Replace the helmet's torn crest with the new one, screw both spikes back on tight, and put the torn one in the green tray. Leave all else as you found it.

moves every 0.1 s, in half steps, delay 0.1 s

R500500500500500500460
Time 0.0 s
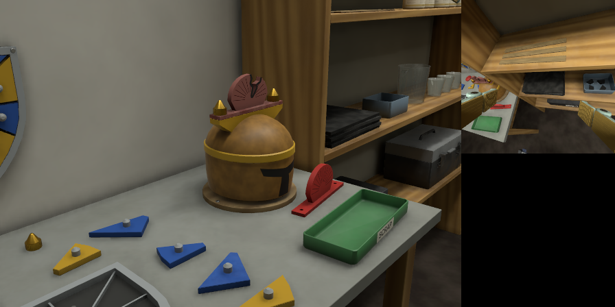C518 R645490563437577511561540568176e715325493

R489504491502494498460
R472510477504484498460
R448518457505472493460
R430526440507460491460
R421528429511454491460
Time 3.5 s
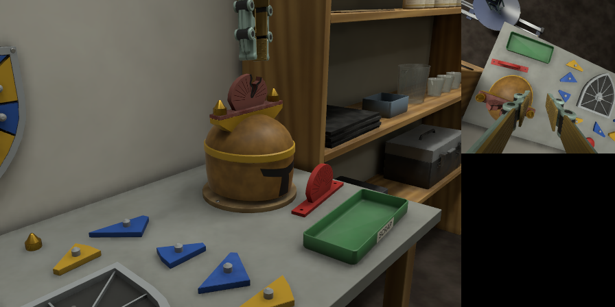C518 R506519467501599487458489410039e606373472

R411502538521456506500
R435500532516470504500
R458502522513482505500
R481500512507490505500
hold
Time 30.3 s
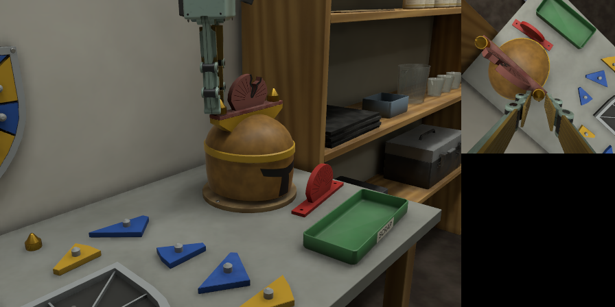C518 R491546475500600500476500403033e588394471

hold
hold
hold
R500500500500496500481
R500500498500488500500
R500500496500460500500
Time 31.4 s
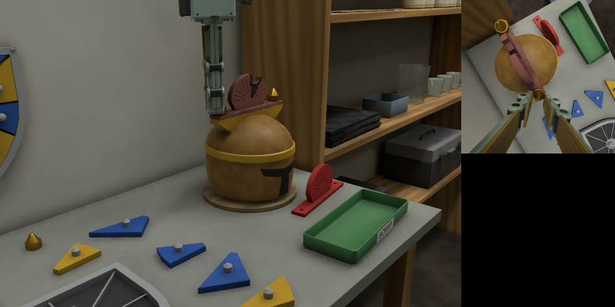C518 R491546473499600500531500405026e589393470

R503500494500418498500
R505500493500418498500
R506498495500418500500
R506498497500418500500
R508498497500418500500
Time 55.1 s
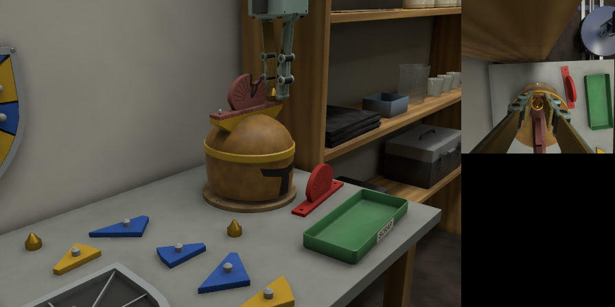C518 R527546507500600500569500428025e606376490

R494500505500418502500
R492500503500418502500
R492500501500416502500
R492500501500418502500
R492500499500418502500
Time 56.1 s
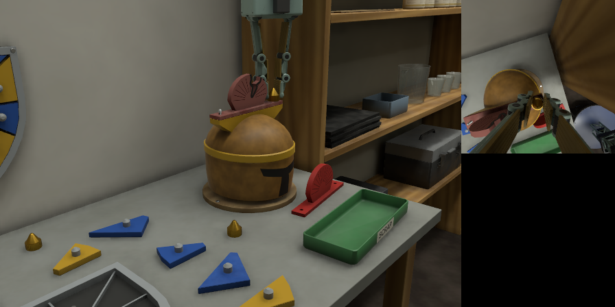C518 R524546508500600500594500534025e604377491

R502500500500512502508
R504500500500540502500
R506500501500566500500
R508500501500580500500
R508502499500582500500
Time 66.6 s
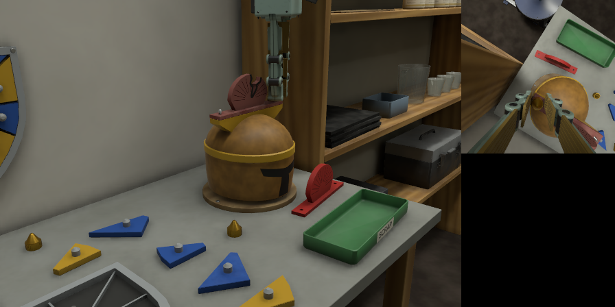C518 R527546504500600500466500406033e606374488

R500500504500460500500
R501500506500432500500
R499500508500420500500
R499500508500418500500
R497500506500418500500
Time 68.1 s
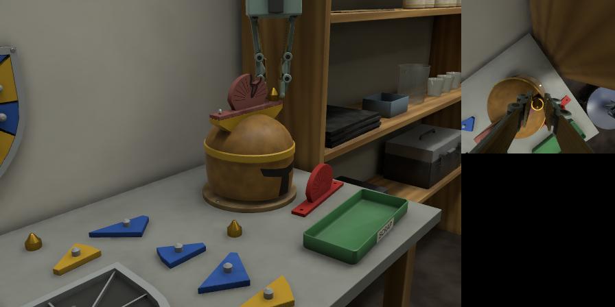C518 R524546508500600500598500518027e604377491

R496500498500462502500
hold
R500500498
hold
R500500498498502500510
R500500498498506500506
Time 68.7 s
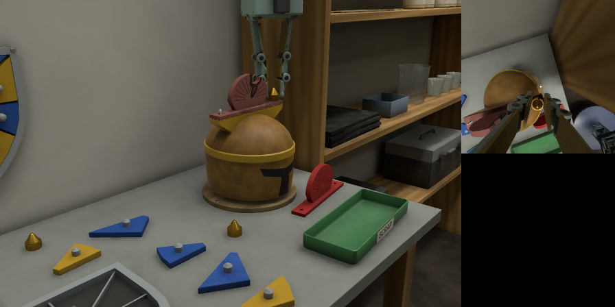C518 R524546508500600500594500534027e604377491

R502500500500520502500
R506500499500550502500
R508500501500572500500
R508500501500582500500
R508500499500584500500
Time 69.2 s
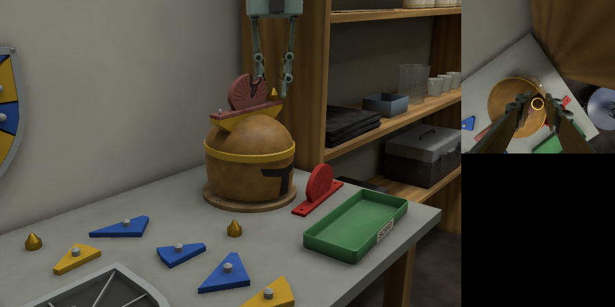C518 R525546508500600500599500488033e605376491

R508500497500582500500
R506500497498582500500
R506500495498582500500
R506500495500582500500
R505500493500582498500
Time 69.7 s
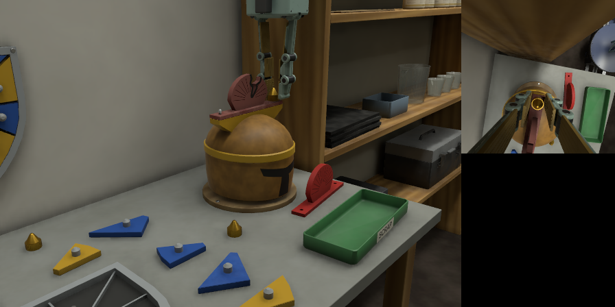C518 R527546507499600500563500423033e606375490

R505500491500582498500
R503500492500582500500
R501500492500582500500
R499500492500582500500
R497500492500582500500
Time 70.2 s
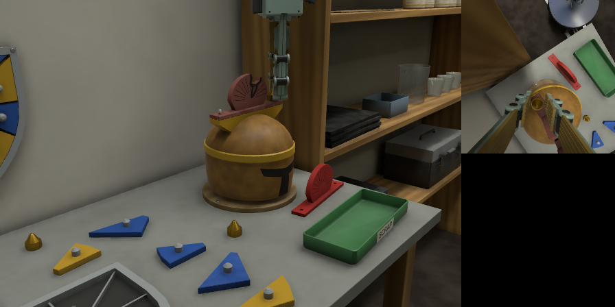C518 R528546505500600500500500400033e606374489

R499500494500560500500
R500500498500528500500
hold
hold
R500500500498494500481
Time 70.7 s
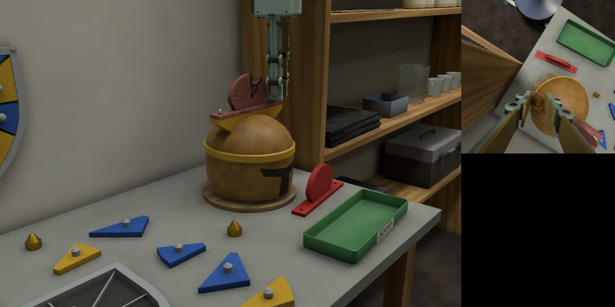C518 R527546504500600501466500406033e606375488

R500500502498486500500
R500500504500462500500
R501500506500434500500
R501500506500420500500
R499500508502418500500
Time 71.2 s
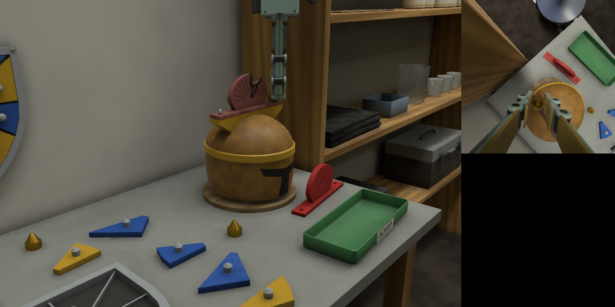C518 R528546506500600499507499400026e606375490

R499500506502416500500
R497500506502416500500
R497500506500418500500
R494500505500418500500
R494500505500418500500
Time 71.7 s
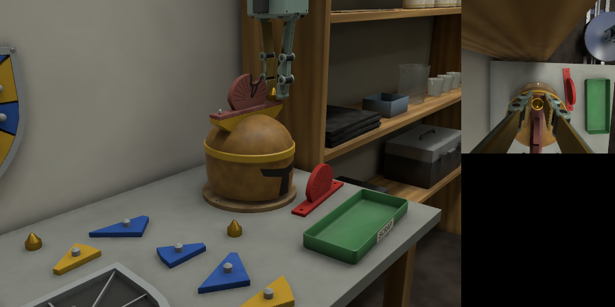C518 R527546507500600500574500433025e606375490

R494500505500418500500
R492500503500418500500
R492500501500418500500
R492500501500418502500
R492500499500418502500
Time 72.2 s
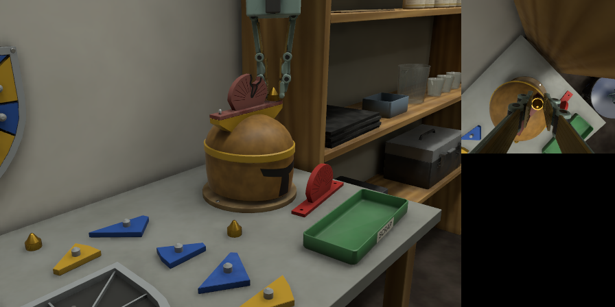C518 R525546508500600500600500503025e605376491

R494500499500430502500
R496500498500462502500
hold
hold
R500500500500504500510
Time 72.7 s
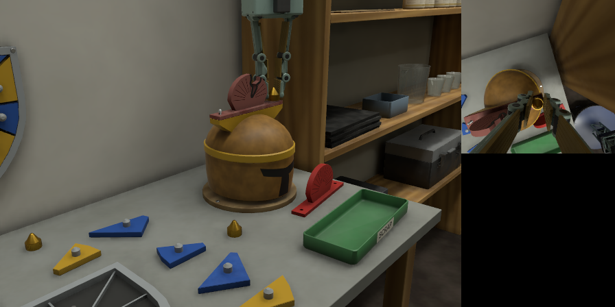C518 R524546508500600500594500534025e604377490

R500500500500512500508
R504500502500540500500
R506500501500566502500
R508500501500580502500
R508500499500584500500
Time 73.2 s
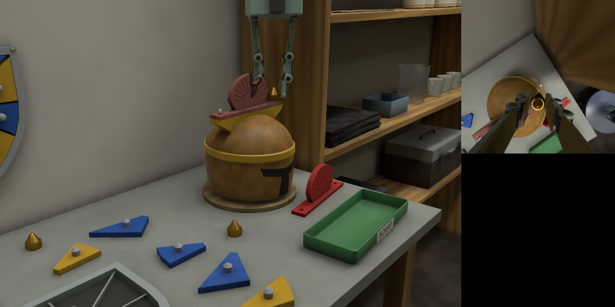C518 R525546508499600500600501493033e605376491

R508500497500584500500
R508498495500582500500
R508498495498582500500
R506500495498582500500
R504500496500582498500
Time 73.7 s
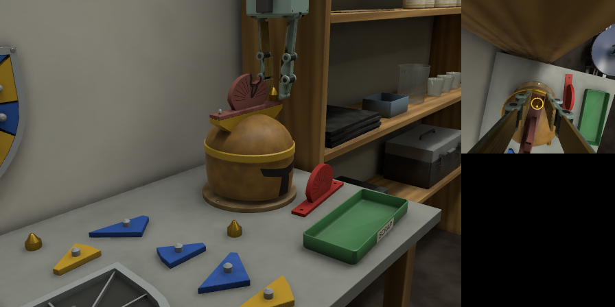C518 R527546507499600500567500426033e606375490

R503500492500582498500
R503500492500582500500
R503500494500582500500
R501498492500582500500
R499500492500582500500
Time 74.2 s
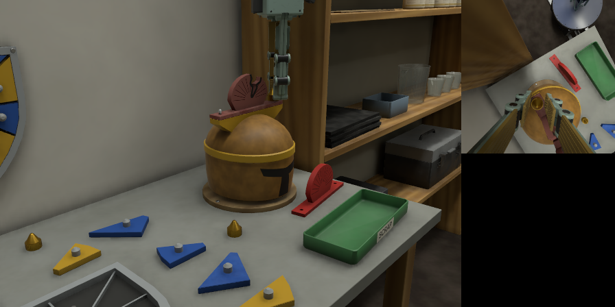C518 R528545506500600500505500400033e606374489

R499500494500570500500
R498500496498538500500
hold
R500500500500500500500
hold
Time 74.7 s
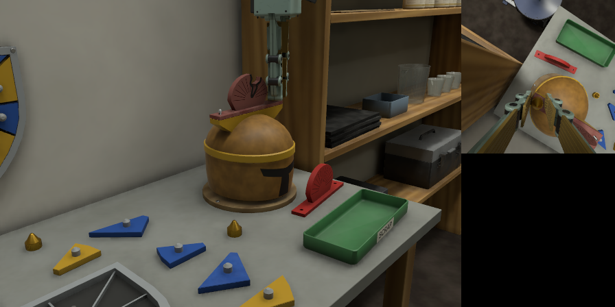C518 R527546504500600500466500406033e606375489

hold
R500500500500496500481
R500500500500486500500
R500500504500460500500
R501500508500434500500
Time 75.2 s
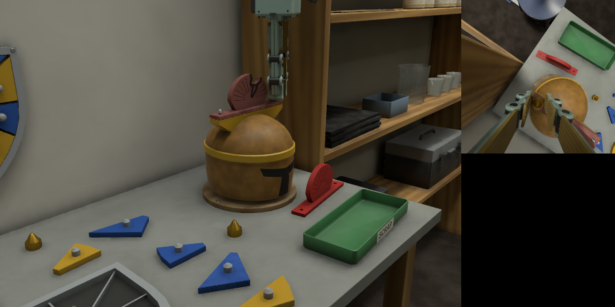C518 R527546505500600500478500402027e606374489

R501500508500420500500
R499500508500416500500
R499500506500418500500
R497500506500418500500
R495500507502418500500
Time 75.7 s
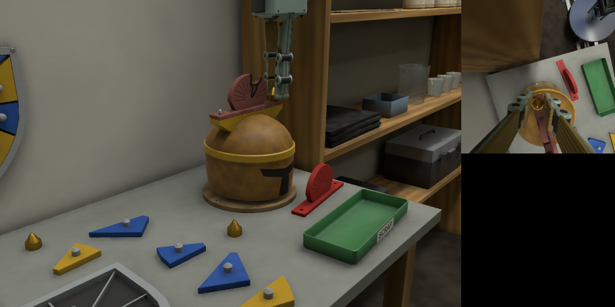C518 R527546507500600500551500414026e606375490

R494500505502416500500
R494500505500418500500
R492500503500418502500
R492500503500418502500
R492500501502418502500
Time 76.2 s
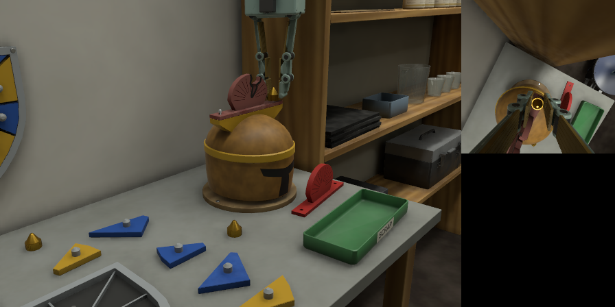C518 R526545508500600500596500473026e605376491

R492500501500418502500
R492500499500418502500
R494500499500430502500
R496500498500462502500
hold
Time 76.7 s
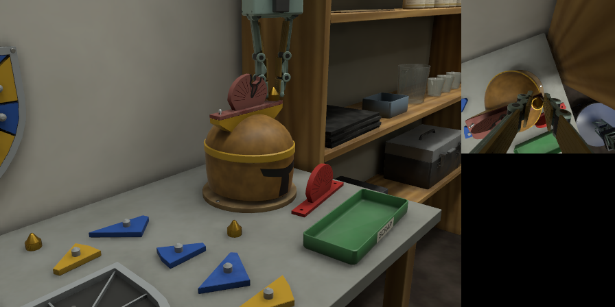C518 R524545508500600500594500534026e605377490

hold
R500500500500504500510
R500500500500512500507
R504500500500540502500
R506500501500566502500
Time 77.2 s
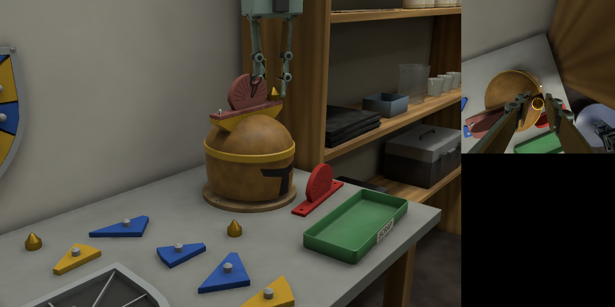C518 R524546508500600500598500522033e605376490

R508500501498580500500
R508502499498584500500
R508500497500584500500
R508498495500582500500
R506500495500582500500
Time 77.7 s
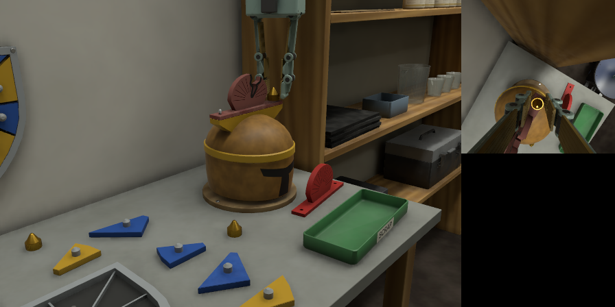C518 R526545508499600500586501449033e606375490

R506500495500582498500
R505500493500582498500
R503500494500582500500
R503500494500582500500
R503498492500582500500
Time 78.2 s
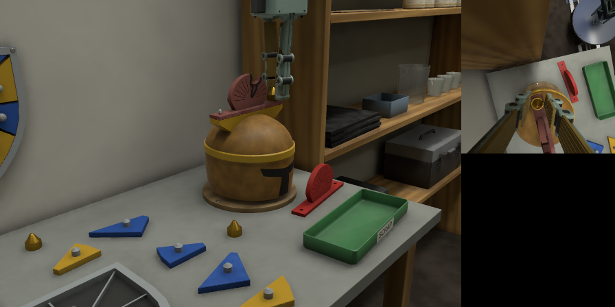C518 R527546506500600500527500404033e606375489

R501500492498580500500
R499500492498582500500
R497500494500570500500
R498500496500538500500
R500500498500512500500
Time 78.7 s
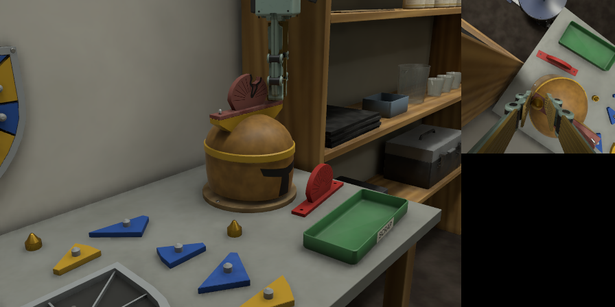C518 R527546504500600500466500406033e606374488

hold
hold
R500500500500494500481
R500500502500486500500
R500500504500460500500
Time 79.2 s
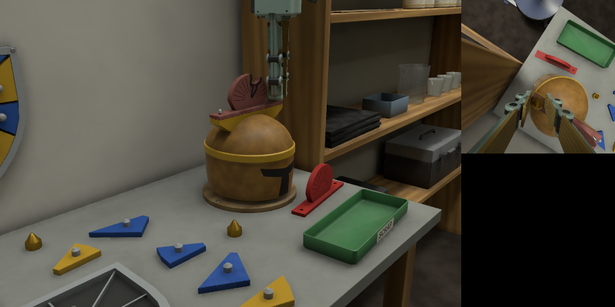C518 R527546504500600500470500405030e606374489

R501500506500434500500
R501500506500420500500
R499500508500416500500
R499500508500416500500
R497500506500418500500
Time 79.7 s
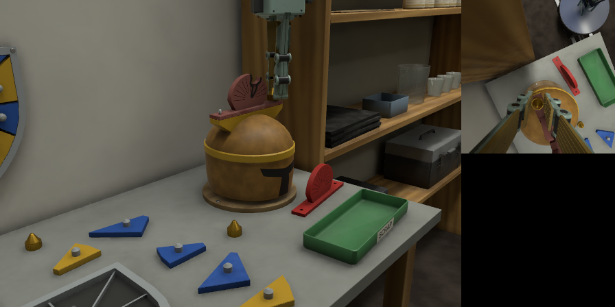C518 R527546507500600500538500407026e606375490

R496500504500420500500
R494500505500418500500
R494500505500418500500
R492500503500418500500
R492500503500418500500
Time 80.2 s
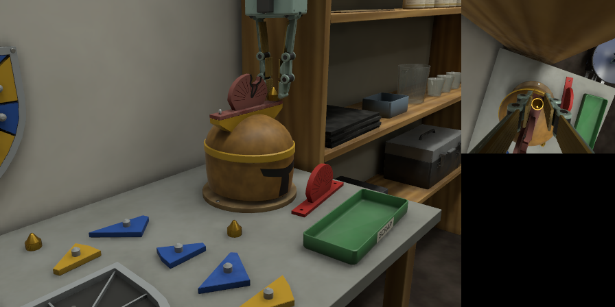C518 R526546508500600500587500451026e606375491

R492500501500418502500
R492500499500418502500
R492500499500418500500
R494500499500430502500
R496500498500462502500
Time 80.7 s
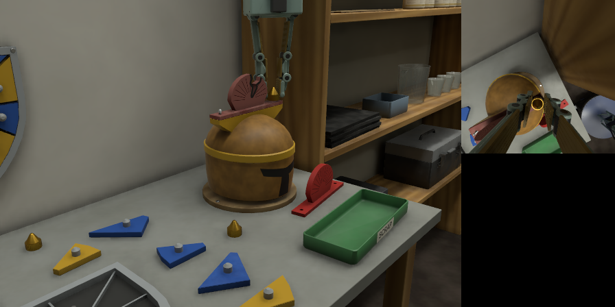C518 R524545508500600500596500529026e605377491

hold
hold
R500500500500504500510
R500500500500512500506
R502500500500538500500
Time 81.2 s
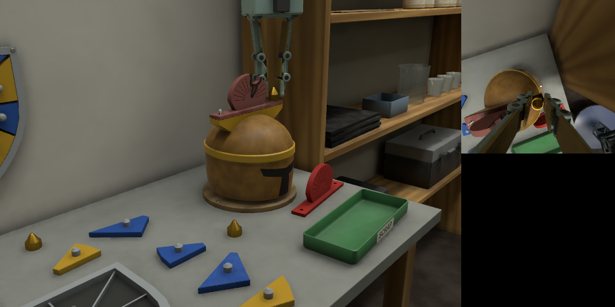C518 R524545508500600500595500531036e604377490

R506500499500564500500
R508500499500578500500
R508500497500582502500
R508500497500580500500
R506500495500580500500
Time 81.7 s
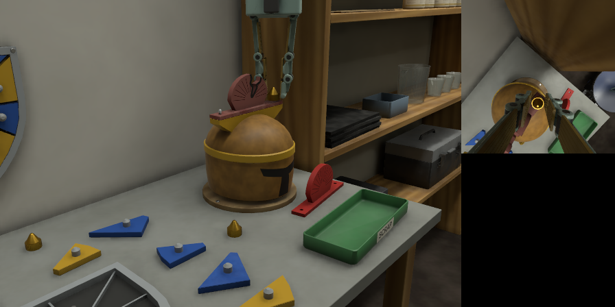C518 R525546508500600500596501472033e605376490

R504500496500580500500
R504498496500580500500
R504498496498580500500
R502500496498580500500
R501500494500580500500
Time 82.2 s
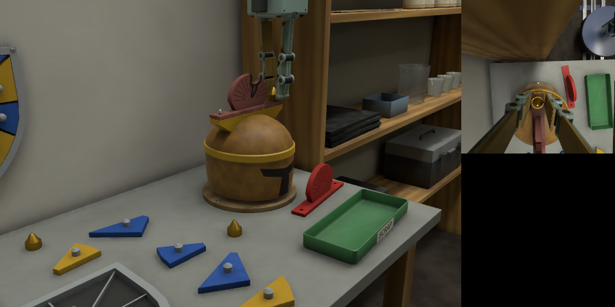C518 R527545506499600500545500411033e606375490

R499500494500580500500
R499500494500580500500
R500500496500574500500
R500500496500546500500
hold
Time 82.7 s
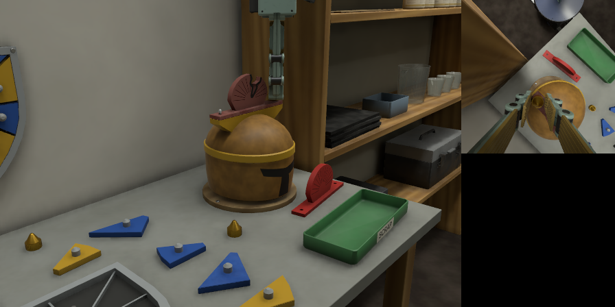C518 R526545505500600500485500401033e606375489

R500500500498502500500
hold
hold
R500500500500496500481
R500500500500488500500
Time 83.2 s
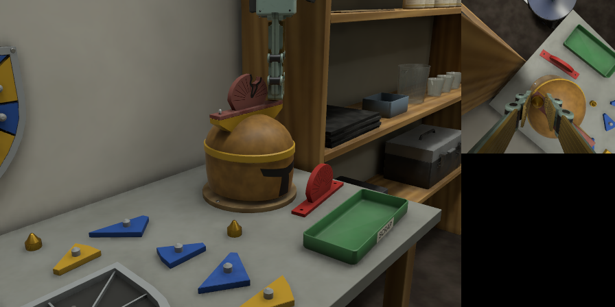C518 R526545505499600500482500402033e606375489

R500500502500462500500
R498500504502434500500
R498498504502420500500
R498498504500416500500
R498498504500416500500
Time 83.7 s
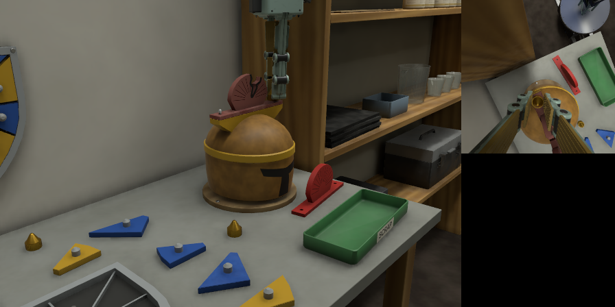C518 R526545506500600500538500407026e606375490

R496498502502418500500
R496498502502420500500
R496496502500418502500
R496496500500418502500
R496496500500418502500
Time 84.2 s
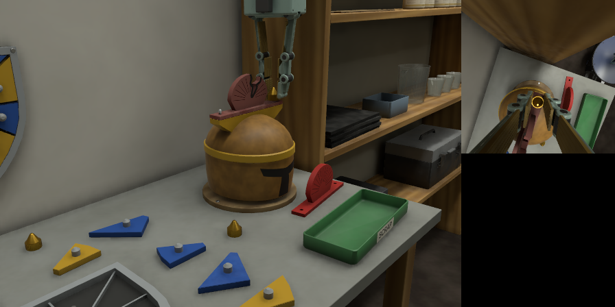C518 R525545507500600500591500459026e605375490

R494496501500418500500
R496494500500418500500
R496496500500432500500
R498496500500464500500
hold
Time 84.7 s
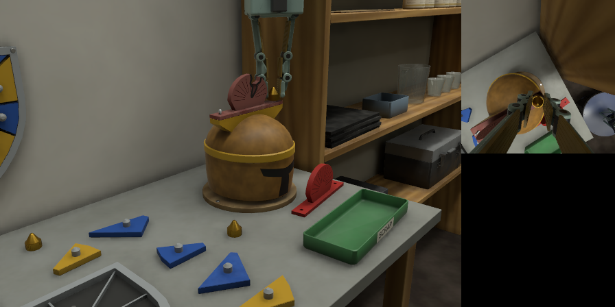C518 R525545507500600500598500519025e605376490

hold
R500498500500502500510
R500500500500508500508
R500500500500532500500
R504502500500558500500
R506502499500572500500
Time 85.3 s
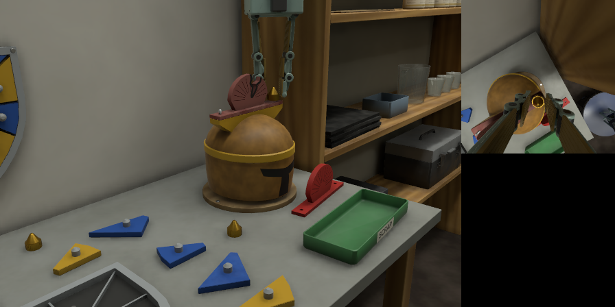C518 R524545507500600500600500503035e605376490

R504502500500574500500
R504500500500574500500
R504500498500568500500
R502500498500542500500
R500500500500516500500
